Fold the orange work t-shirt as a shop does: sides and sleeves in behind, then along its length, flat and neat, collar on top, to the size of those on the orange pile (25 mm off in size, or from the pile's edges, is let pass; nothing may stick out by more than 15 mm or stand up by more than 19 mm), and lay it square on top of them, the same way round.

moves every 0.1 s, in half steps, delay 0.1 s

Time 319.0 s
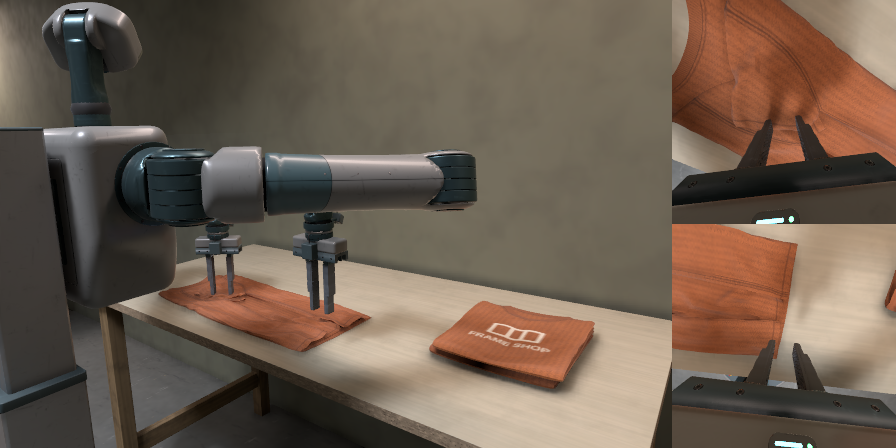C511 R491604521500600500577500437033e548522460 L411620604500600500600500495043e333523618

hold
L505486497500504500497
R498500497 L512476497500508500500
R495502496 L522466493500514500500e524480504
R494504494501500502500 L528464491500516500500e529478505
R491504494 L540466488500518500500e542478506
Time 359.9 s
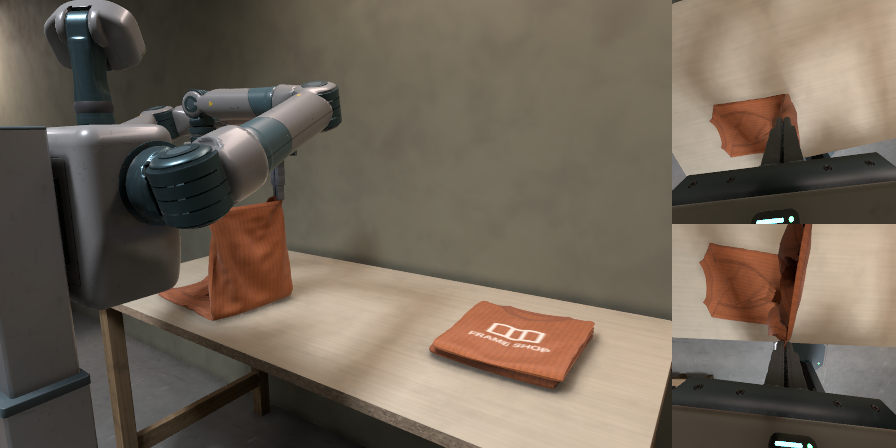C511 R417549566500600500572500430003e491486526 L458549608500600500571500430002e374492611

R519498481 L519498481
R526500471 L526500471
R533500467 L533500467
R535502463 L535502463
R539504460 L539504460501500502500
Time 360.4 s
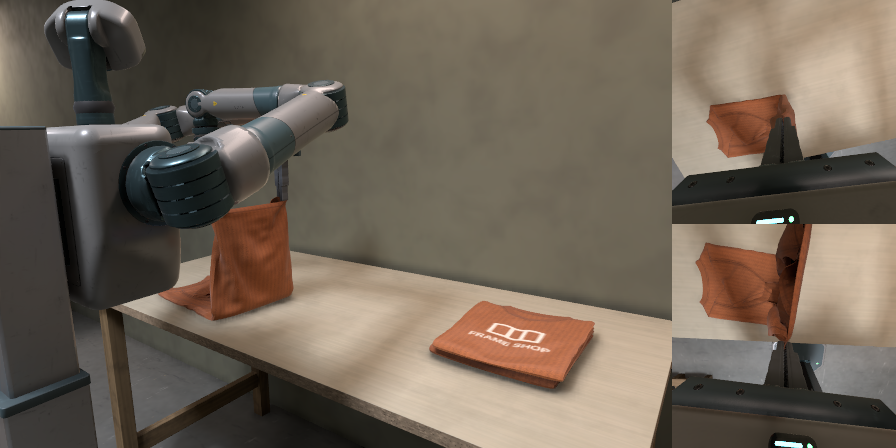C511 R421549562500600500572500430003e498486522 L463550604500600500571500430002e379492609

R541508457501500502500 L542506458
R543510456 L545508456e553498482
R546512453 L548510452503500501500
R548512452 L548512452
R549516451 L549514451
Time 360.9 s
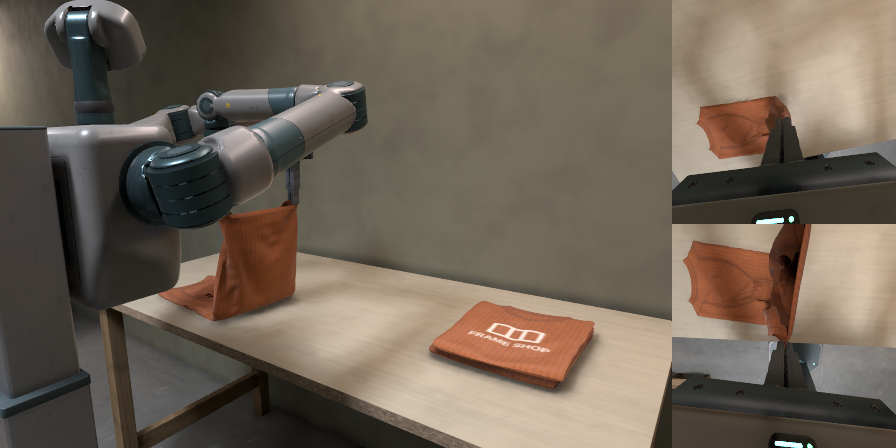C511 R431551553499600501571502430003e509488516 L472552595499600501572501430002e390491606

R548520449501500502500 L549518451
R548530449 L549528451501500502500
R548542449 L548540449
R548556449501500502500 L548556449503500501500e565526475
R548568452 L547568451503502501500e560532475
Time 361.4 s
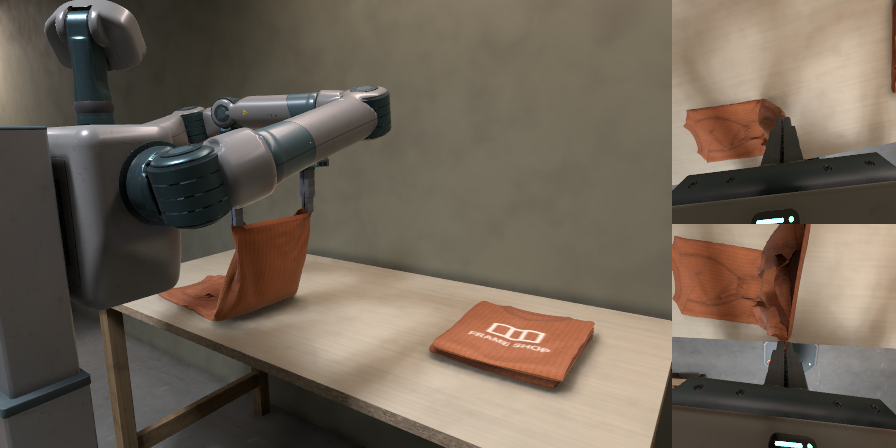C511 R441558543498600502571503430003e521493507 L482558585498600501572503430002e402495601

R547580451501500502500 L546580453e560540475
R547588451501500502500 L546590453503500501500e559548473
R546592453 L546594453
R544594454501500502500 L545596452503500501500
R545592452501500502500 L545590452
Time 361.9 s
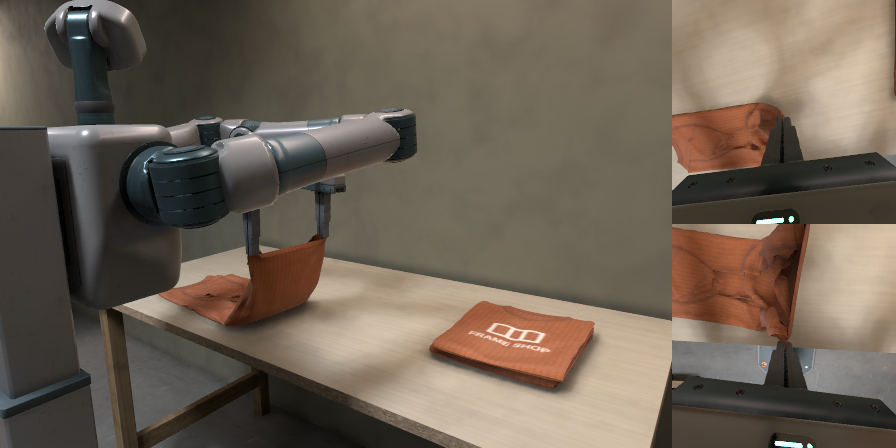C511 R452576534497600503571504430003e532507498 L493576576496600503571505430002e414504596

R545588452 L545588452501500502500
R545586452501500502500 L543588453
R545588452501500502500 L545588452503500501500e558554453
R542586454 L544586454
R538582456e533562430 L541582457
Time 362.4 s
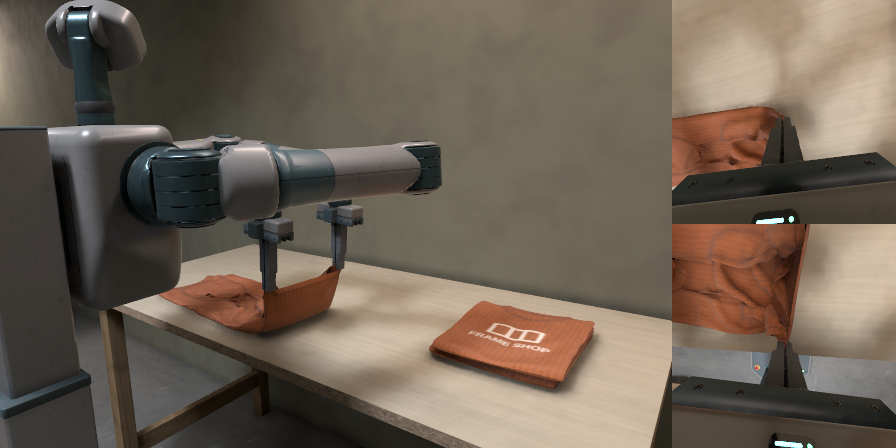C511 R462595524495600504571506430003e541523484 L503596566495600504571506430002e427516587

R536576460501500502500e526552433 L537574462
R532570465e523544437 L530568466
R526562471503500501500 L526562471502500499500
R523554473 L521554474503500501500
R519546478 L518546476
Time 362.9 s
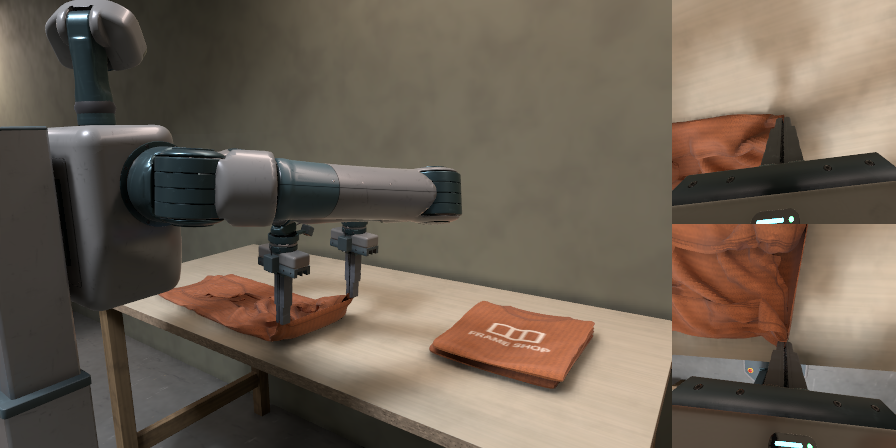C511 R469611516494600504571507430003e546533471 L510611558495600505571507430002e435526578

R516540480501500502500 L516540480
R513534484 L513534484
R512530485 L510530486501500502500
R510526489 L508524487
R506520491503500501500 L506520491
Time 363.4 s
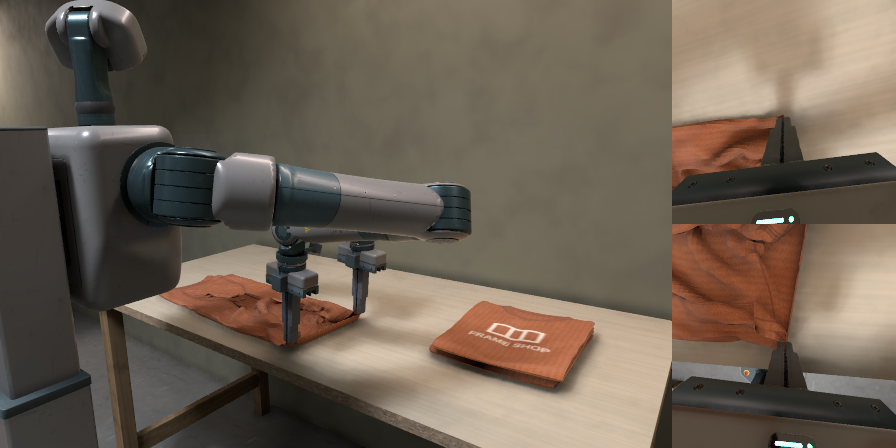C511 R473619512493600505571508430003e548538464 L514620554494600505571508430002e439532572

R503512493 L503512493
hold
L497500499
R497500499
hold
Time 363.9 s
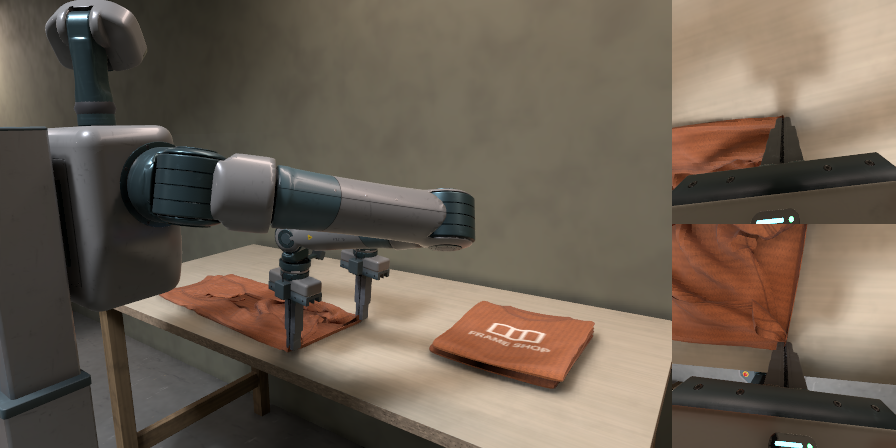C511 R474622511493600506571509430003e548539462 L515622553493600506571509430002e440533571

hold
hold
R497502499500500500510 L497502499500500500510
R497506499500500500523 L497506499500500500524
R501506497 L499506496
R505504492 L505504492
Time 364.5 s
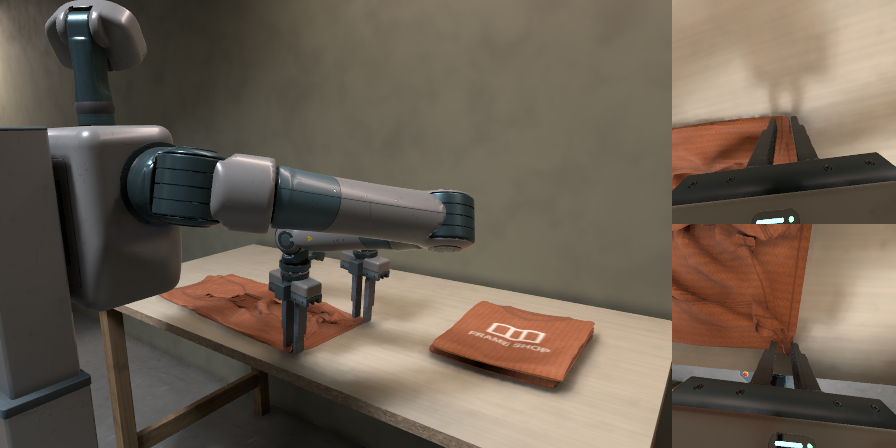C511 R474623511493600506571509430026e548540462 L515623553493600506571509430026e440534570

R512500485e506492477 L512500485
R517498479e510488467 L519498478
R524496475e510488457 L523496473
R525492472499500498500e512484459 L525492472
R524478478494500494500 L521476477497500495500
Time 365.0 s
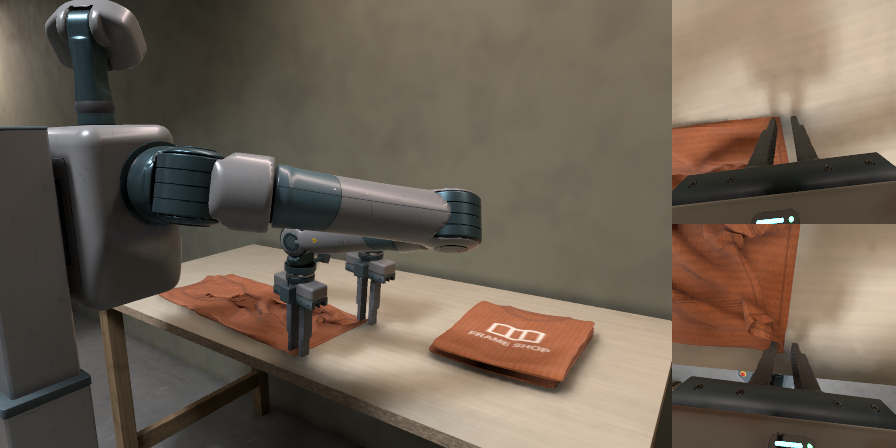C511 R478623508493600506571509430026e549539457 L519623550493600506571509430026e442534566

R520460487491500489500 L516458485493500490500
R514444496491500489500 L510442493491500487500
R511434502492500491500 L506434498490500488500e481464534
R506428506496500493500 L503430501491500489500
R502426511 L503426501491498489500
